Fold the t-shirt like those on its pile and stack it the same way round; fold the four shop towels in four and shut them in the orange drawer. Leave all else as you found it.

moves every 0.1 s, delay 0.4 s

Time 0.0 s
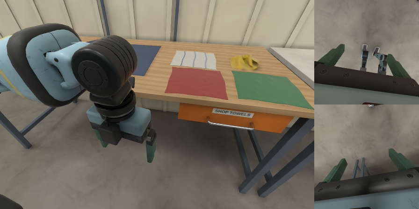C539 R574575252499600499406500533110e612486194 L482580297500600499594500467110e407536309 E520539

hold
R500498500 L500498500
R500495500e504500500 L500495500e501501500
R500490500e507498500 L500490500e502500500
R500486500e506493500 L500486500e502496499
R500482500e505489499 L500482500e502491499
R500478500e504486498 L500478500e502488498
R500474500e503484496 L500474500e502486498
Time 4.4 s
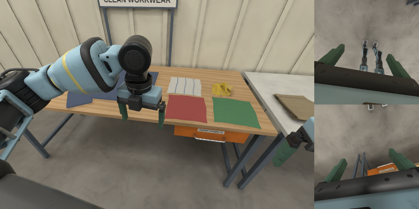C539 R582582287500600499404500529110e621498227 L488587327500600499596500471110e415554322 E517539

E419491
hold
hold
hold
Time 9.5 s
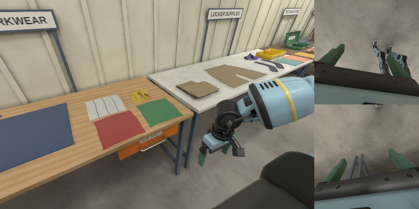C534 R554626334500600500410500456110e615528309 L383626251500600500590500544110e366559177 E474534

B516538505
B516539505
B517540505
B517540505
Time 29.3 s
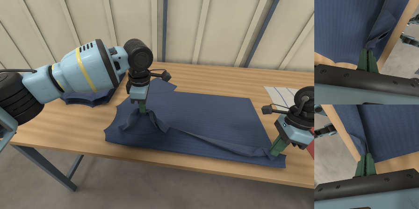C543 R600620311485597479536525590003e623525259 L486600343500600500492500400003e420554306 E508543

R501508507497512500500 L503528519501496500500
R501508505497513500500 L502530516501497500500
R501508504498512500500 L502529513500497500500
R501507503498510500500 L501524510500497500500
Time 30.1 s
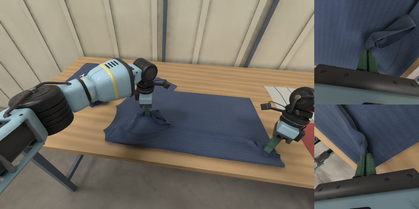C543 R601626317476594477567533567003e620532264 L489623362500600500502500400003e435562307 E508543

hold
hold
hold
hold
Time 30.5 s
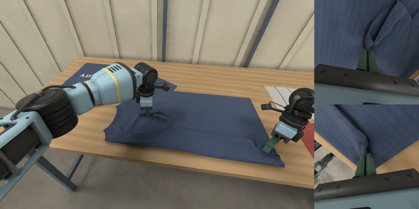C543 R601627318475594477570534563003e619533265 L489627363500600501503501400003e437564306 E508543

hold
R501500501500500500510 L500500502500500500510
R503500503500500500521 L500500504500500500521
R504500504 L500499505
R504499504500500500511 L500499506500500500506
R505499504 L500499506
R505499505 L500499507
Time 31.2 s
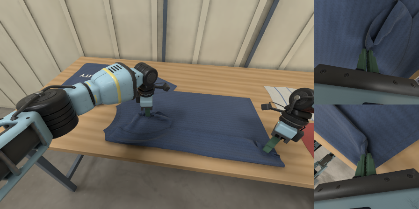C543 R601627318475594477570534563005e619533265 L489627363500600501503501400012e437564306 E508543

R507498506 L500498509
R509497508 L500497511
R511496509 L500496511
R510493509 L499493511
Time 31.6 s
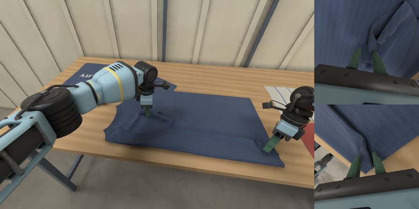C543 R603626319475594477570534563030e619534266 L489627366500600500503500400030e440564306 E508543

R506485505 L500485507
R502477502 L500477502
R500472500 L499472500
R499473499 L499473499
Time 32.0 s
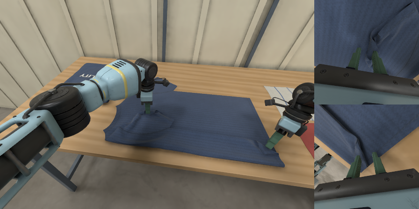C543 R607625323475594477570534563030e617536268 L489625370500600501503501400030e446562306 E508543

R500483500 L501483500
L500495500
R500500500 L500500500
hold
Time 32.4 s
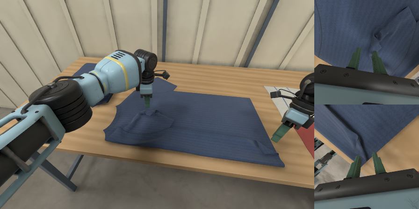C543 R608618324475594477570534563030e617532267 L489618372500600501503501400030e447558307 E508543

B501500500
B506501500
B516502500
B528503500
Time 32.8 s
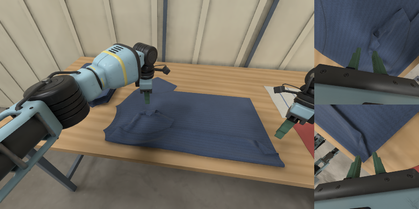C543 R608612324475594477570534563030e617529266 L489612372500600501503501400030e446556307 E508543

B539505500
B549506499
B556507499
B560507500
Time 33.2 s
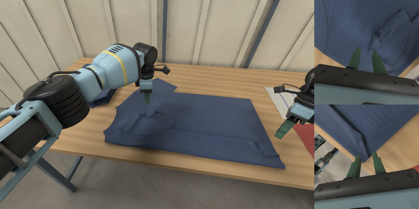C543 R608611325475594478570534563030e618529267 L489611372500600501503501400030e447556308 E508543

B563507500
B564508499
B563508499
B559507500
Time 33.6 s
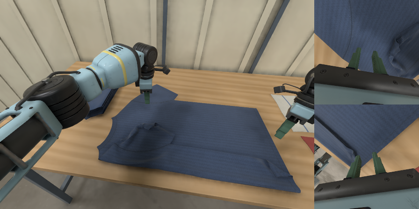C543 R608612324475594478570534563030e618529266 L489612372500600501503501400030e446556307 E508543

B553506500
B545505500
B536504499
B525503500
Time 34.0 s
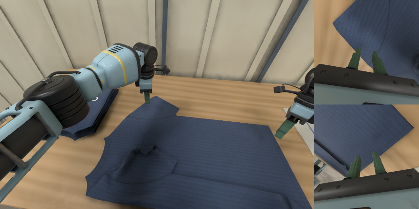C543 R608612324475594477570534563030e617529266 L489612372500600501503501400030e446556307 E508543

B513502500
hold
hold
hold
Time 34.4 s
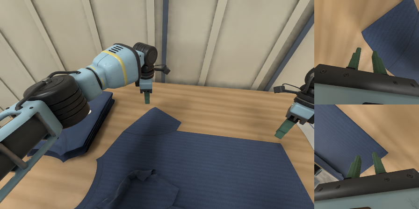C543 R608612324475594477570534563030e617529265 L489612371500600500503500400030e447555306 E508543

hold
hold
hold
hold
